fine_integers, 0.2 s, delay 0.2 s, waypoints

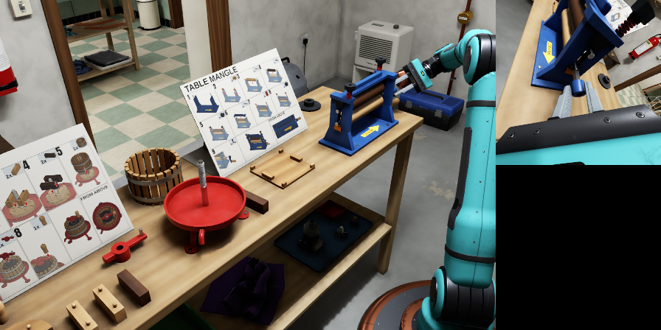R 581 -494 99, 43 81 -39, 67 0 74, 25. Base. Camera -119 894 765, 61 -57 -55, -70 -71 -4
58093,-49358,9912,-13543,-21659,-16892,2528,0,0,0

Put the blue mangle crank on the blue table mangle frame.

58179,-48072,9886,-13500,-21702,-17040,0,-5,1,-1
